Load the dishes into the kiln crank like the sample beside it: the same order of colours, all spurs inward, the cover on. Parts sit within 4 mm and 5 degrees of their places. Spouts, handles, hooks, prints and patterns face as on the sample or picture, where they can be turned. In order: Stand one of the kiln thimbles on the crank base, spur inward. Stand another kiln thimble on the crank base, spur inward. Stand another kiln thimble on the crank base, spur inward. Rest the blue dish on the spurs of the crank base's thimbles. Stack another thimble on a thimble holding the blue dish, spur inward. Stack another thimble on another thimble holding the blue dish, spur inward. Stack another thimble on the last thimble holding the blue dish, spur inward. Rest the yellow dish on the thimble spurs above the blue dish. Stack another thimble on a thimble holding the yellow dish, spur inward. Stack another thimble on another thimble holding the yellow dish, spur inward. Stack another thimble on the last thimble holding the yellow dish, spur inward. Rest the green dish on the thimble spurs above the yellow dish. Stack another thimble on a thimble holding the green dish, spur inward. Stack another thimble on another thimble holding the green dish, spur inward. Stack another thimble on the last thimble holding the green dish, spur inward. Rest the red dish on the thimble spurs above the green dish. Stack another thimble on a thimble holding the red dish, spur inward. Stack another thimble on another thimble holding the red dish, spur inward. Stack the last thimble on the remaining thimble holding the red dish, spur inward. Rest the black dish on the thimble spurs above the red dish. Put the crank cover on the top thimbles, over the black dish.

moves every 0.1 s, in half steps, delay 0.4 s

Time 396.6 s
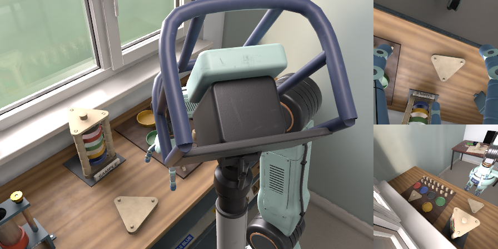C542 R489699417500600499421500439142t500418647i571541647m429541647e548597369

hold
R500494500
R499476502e500480500
R497458503502500501500e500460500
R496452505e498448499
R497458503e496450502
R500466500e493454505
R504482495498500499500e493464505
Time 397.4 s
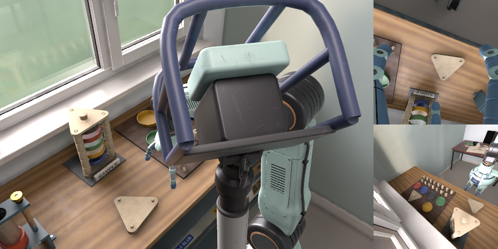C542 R489694417500600500421500439142t500418647i571541647m429541647e549596368

R504500495
hold
hold
hold
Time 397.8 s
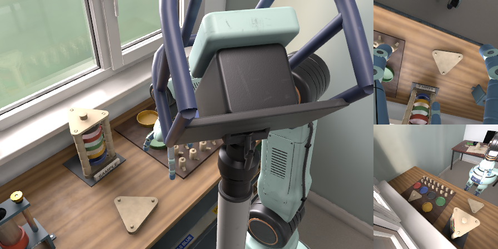C542 R488686417500600500421500439142t500418647i571541647m429541647e548585368

hold
R501516514500498500500t500511500i491495500m509495500
R509534524500494500500t500512500i490494500m510494500
R516552533500484500500t500511500i491495500m509495500
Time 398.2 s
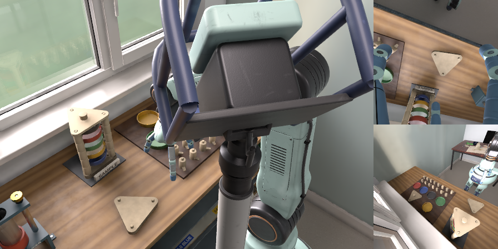C542 R489686416500600499421500439142t500418647i571541647m429541647e548583369

R520562541500472500500t500507499i491495499m509495499
R520566544501466498500t500506500i491495500m509495500
R518568546503466500500t500505500i491495500m509495500
R520568544502468501500t500506500i490494500m510494500
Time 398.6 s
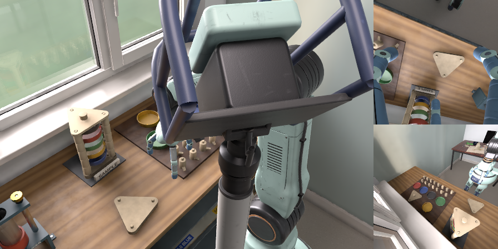C542 R490691420500600499423500436127t500429647i562536647m438536647e546583371

R520564541502472501500t500507500i490494500m510494500
R516552533503482500500t500508500i490494500m510494500
R511536523501492498500t500508500i490494500m510494500
R505518512t500508500i490494500m510494500
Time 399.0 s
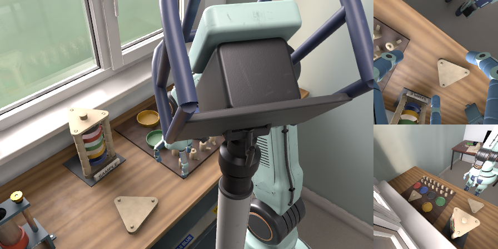C542 R494707430500600499442499419106t500436647i552530647m448530647e538586380

Rt500508500i489494500m511494500
Rt500508500i489494500m511494500
Rt500511500i490494500m510494500
Rt500512500i495497500m505497500
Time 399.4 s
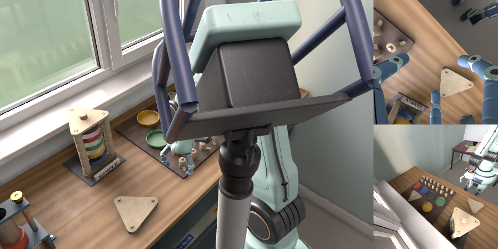C542 R498717436500600499452500412081t500446647i540523647m460523647e533590390

Rt500512500i496498500m504498500 B501498501
Rt500509500i499499500m501499500 B502494502
R502500501t500505498i491495497m509495497 B503489504
Rt500504500i499499500m501499500 B504485505
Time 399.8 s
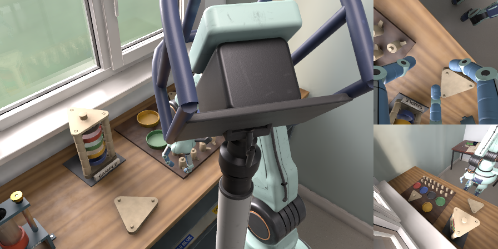C542 R497717437500600500452500412055t500458647i527516647m473516647e532590391

Rt500505499i494497498m506497498 B505481507
Rt500502501i503502501m497502501 B507477508
B508473510
Rt500500501 B508471511
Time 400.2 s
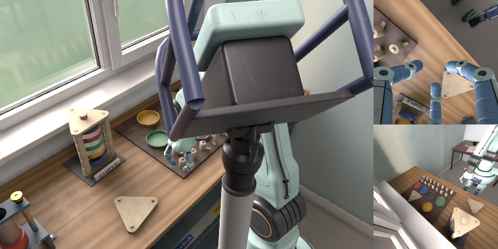C542 R499717439500600500452500412039t500468646i522513646m478513646e534590392

B509468511
B510466512
B511465513
B511463513
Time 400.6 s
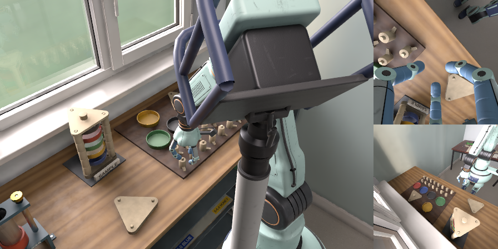C542 R503717446500600500455500411040t500471647i523514646m476514646e539590400

B511463513
B510464513
B510464513
B510465513
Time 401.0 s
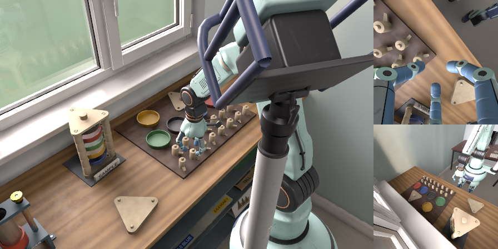C542 R509717457500600500458500409041t500472647i524514647m476514647e546590412

B510467512
B509470511
B508473510
B507475509
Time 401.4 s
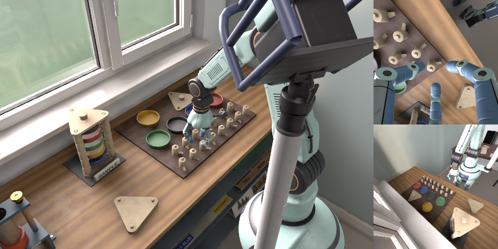C542 R515717469500600500462500408041t500472647i524514647m476514647e554590425

B506478508
B505483506
B504488504
B503492503
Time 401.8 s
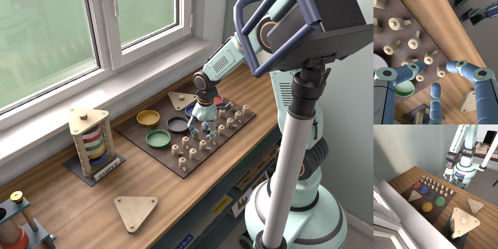C542 R519717479500600500465500406041t500472647i524514647m476514647e560590437

B501496502
hold
hold
hold
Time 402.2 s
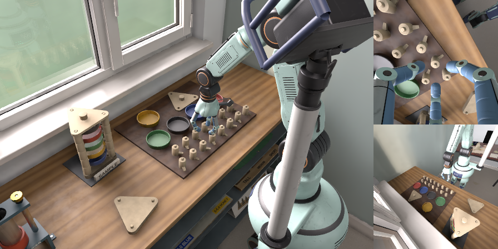C542 R522717484500600500466500406041t500472647i524514647m476514647e564590444

hold
hold
hold
hold
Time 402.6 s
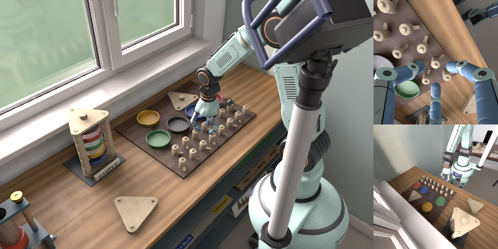C542 R522717484500600500467500406041t500472647i524514647m476514647e564590445

R491514498
R480532496
R466550494
R457564491
R458570493
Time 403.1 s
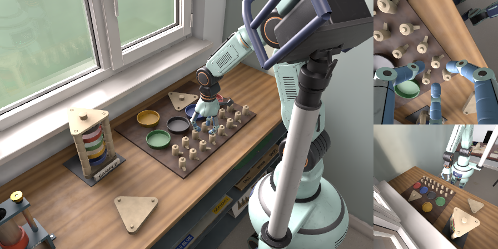C542 R522717485500600500467500406041t500472647i524514647m476514647e564590445

R466568494500500503500
R477556496
R489538498
R496520499
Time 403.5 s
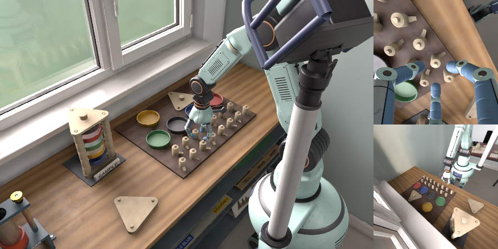C542 R515727483501600500467500406041t500472647i524514647m476514647e555595450

hold
hold
R500512500
R502528501
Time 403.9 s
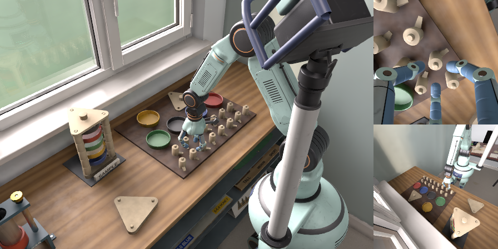C542 R510739482500600500467500406041t500472647i524514647m476514647e545603455

R502540501
R500544500t500506500i496498500m504498500
R500536500
R500526500t500506500i496497500m504497500
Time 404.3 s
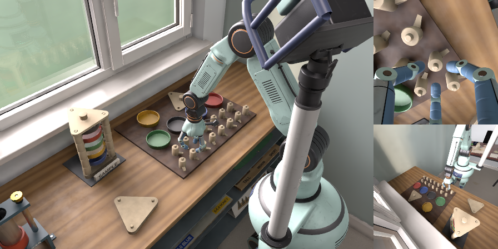C542 R510741482500600500467500406041t500472647i524514647m476514647e544604456

R500514500t500506500i496497500m504497500
Rt500506500i496497500m504497500
Rt500501499i496498500m504498500
Rt500505497i494497497m506497497
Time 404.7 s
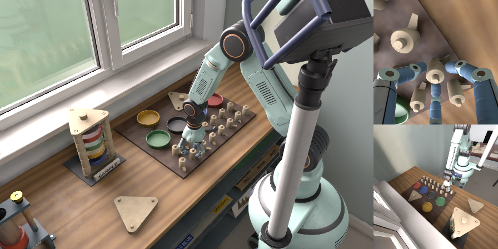C542 R510750482500600500467500406034t500476647i522513647m478513647e540609460

Rt500514493i483490491m517491491
Rt500523488i474485483m526486483
Rt500524487i472484481m528484481
Ri472483481
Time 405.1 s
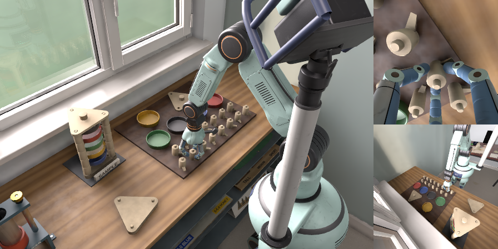C542 R510751482500600500467500406027t500480648i519511647m481511647e539610460

R500496500t500522488m527484482
R500480500
R500460500
R497440497
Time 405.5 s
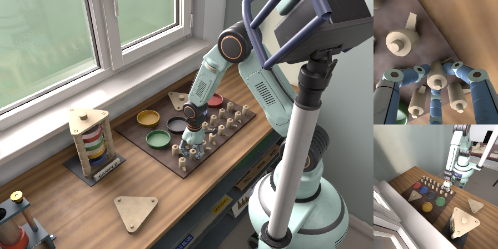C542 R510752482500600500467500406023t500482646i518511646m483510646e539610461

R489430491
R470436476500498500500
R451450462500496500500
R433468449498496499500
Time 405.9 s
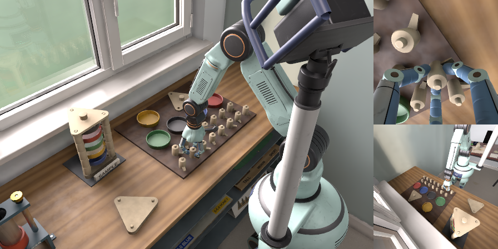C542 R510747482500600500467500406023t500482646i518511646m483510646e541607459

R423484440498494499500
R421498436500494500500
R421504436499494502500
R421508436497494500500
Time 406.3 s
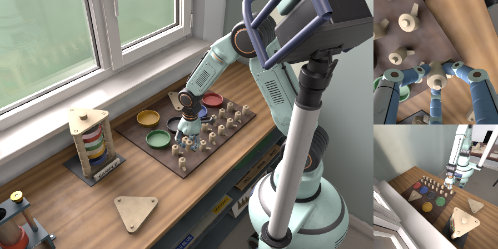C542 R505735479499600500468500405023t500482646i518511646m483510646e546600450

R419508437499494502500
R419506437499494502500
R419506437499494502500
R418506436499494502500
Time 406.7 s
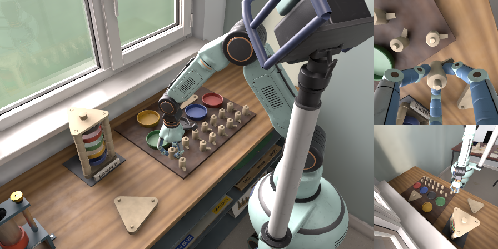C542 R486732464500600500472500404023t500482646i518511646m483510646e538603444

R418506436499494502500
R419506434497494500500
R422508437497494500500
R424510441499494502500
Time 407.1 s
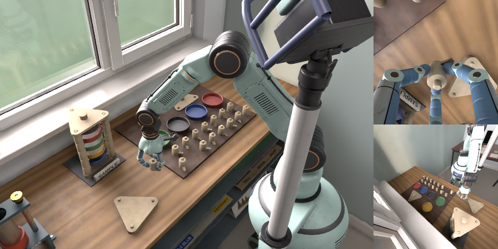C542 R468734450501600500477500403023t500482646i518511646m483510646e528609437

R433514449
R451516462500498500500
R470516476
R486510488500498503500
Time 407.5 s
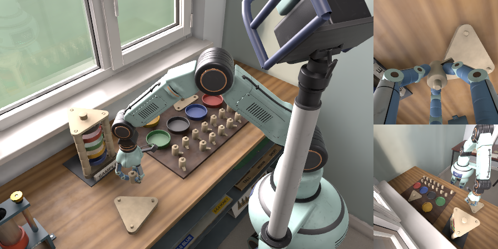C542 R451735436501600498481499402023t500482646i518511646m483510646e518619431

hold
Rt500521489i472483480
hold
R502502501
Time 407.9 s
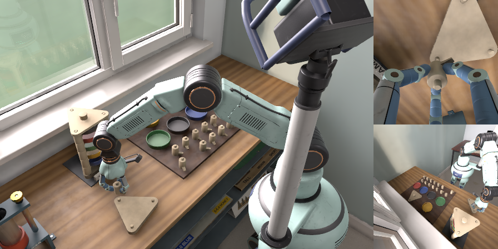C542 R439739427502600499483499401023t500482646i518511646m483510646e511628426

R502514501
R503528500
R501534498
R501534498498502499500
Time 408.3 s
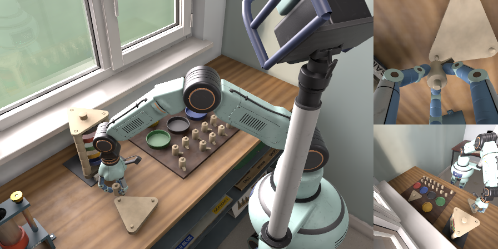C542 R439739426500600499484499401023t500482646i518510646m483510646e511628426

R500526500
R500520500499500502500
R500518500
R500514500
